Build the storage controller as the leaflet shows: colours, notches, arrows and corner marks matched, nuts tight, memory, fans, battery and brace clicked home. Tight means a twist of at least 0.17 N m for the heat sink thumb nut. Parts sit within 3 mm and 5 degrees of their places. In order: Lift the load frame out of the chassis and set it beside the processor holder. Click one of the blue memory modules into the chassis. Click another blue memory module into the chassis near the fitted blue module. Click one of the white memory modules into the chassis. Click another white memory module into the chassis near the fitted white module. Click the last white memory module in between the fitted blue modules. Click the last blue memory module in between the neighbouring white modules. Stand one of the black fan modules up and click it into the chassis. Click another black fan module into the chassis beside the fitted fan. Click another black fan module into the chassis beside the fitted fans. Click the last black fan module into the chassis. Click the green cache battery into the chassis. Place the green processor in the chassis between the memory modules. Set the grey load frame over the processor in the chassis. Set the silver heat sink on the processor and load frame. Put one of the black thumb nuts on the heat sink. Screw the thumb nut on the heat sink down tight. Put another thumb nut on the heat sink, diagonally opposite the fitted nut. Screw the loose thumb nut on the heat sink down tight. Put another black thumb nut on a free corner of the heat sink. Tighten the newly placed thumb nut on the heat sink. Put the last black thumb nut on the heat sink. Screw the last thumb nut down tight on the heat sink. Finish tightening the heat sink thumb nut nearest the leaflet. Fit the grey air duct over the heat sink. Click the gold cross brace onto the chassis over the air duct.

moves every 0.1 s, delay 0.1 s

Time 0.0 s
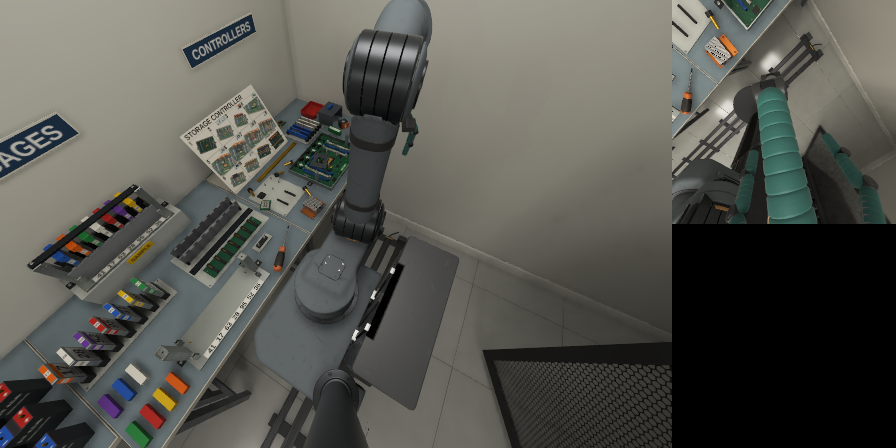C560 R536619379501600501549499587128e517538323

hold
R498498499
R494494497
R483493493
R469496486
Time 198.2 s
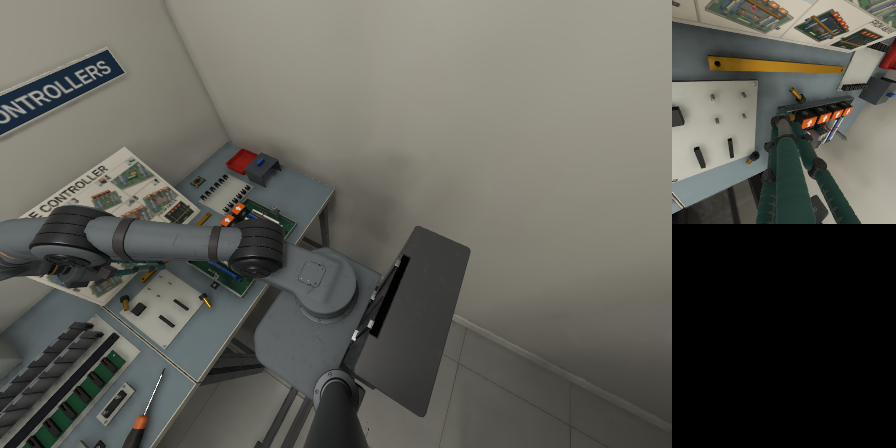C560 R363666315535588531459485590024e392587293

R540489521465483500500
R542496522463481502500
R541498521463480505500
R541499520463480508500
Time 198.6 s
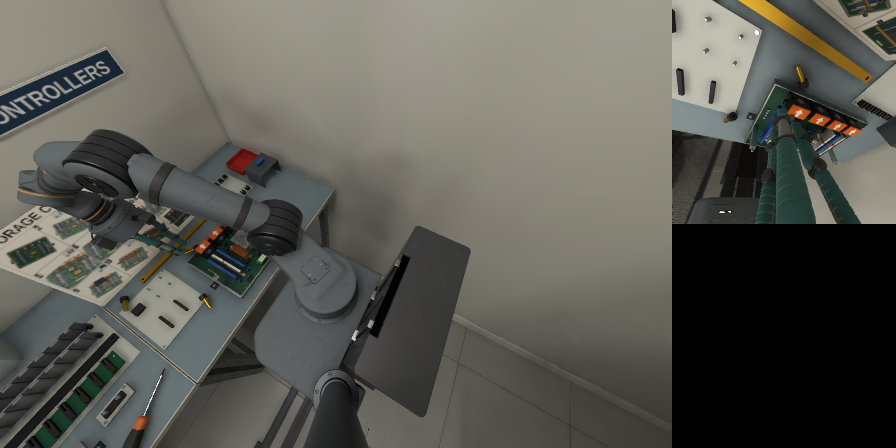C560 R383661324529595488433529568024e414567323

R541499521464481511500e537500559
R541499522464481513500e534509558
R540500522466482515500e528517556
R533510518472487514500
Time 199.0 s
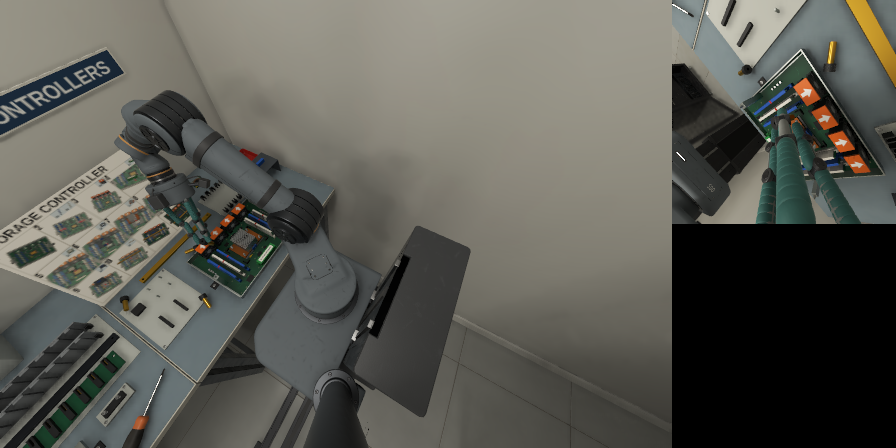C560 R399661332522585452414540531024e425567342

R523519512480491511500
R512521506490495506500
R503517502
R500509500501499500500
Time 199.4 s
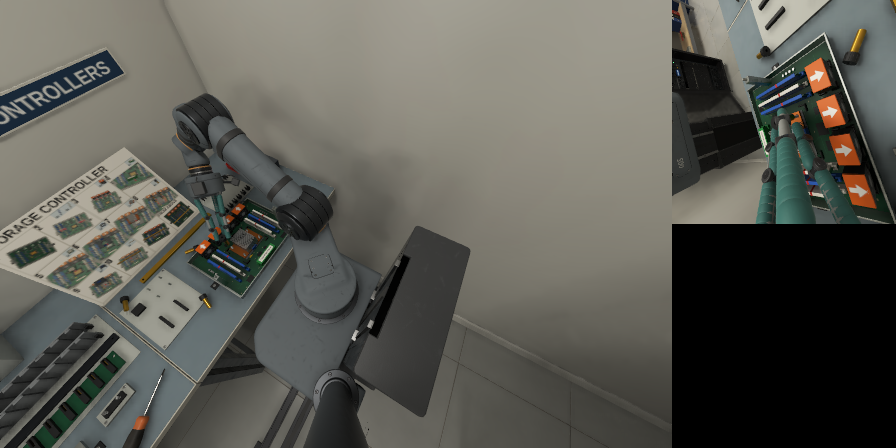C560 R408669337518573434406533511024e431578358

hold
hold
R500500500
hold
hold
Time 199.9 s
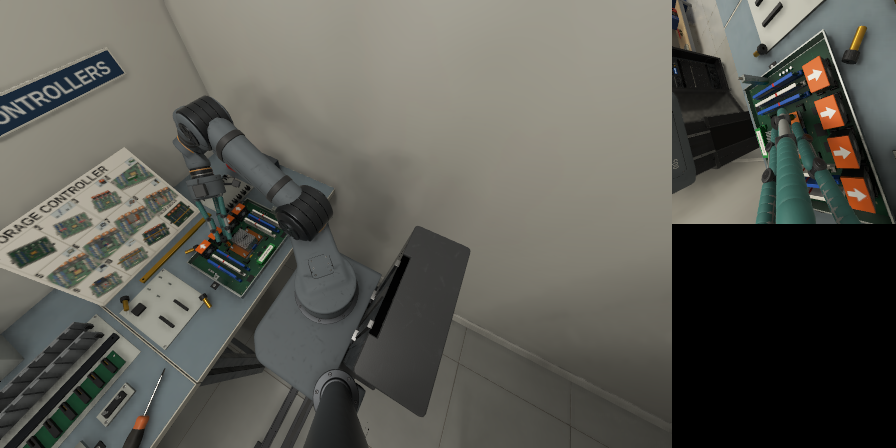C560 R407670337518573435406533511024e431579358

hold
R502503500500500499500
R504505499500500497500
R503505498
R501504497
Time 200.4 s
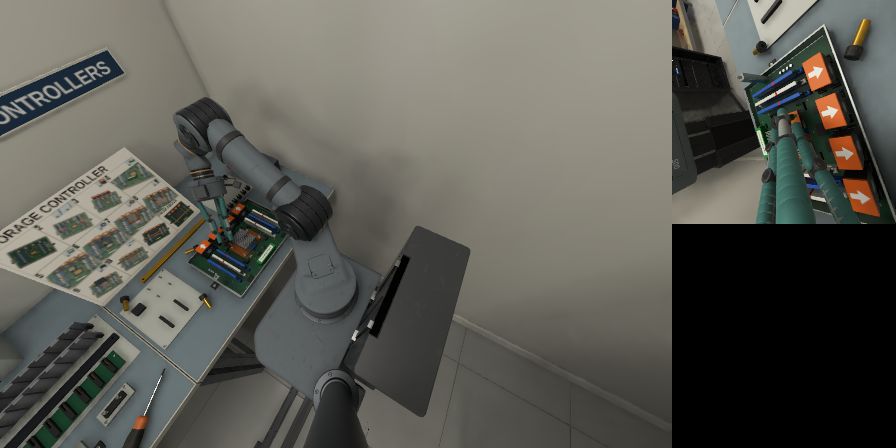C560 R408671336520573434407536511024e430580358

R500504498
R500503500
R500503500
R500502501
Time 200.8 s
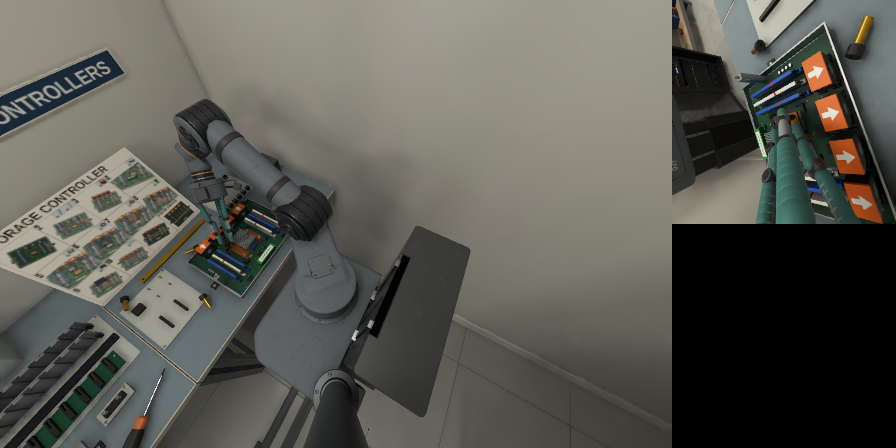C560 R408673336520573435407536511024e430581358

R500501501
hold
hold
R500500500500500500515
hold
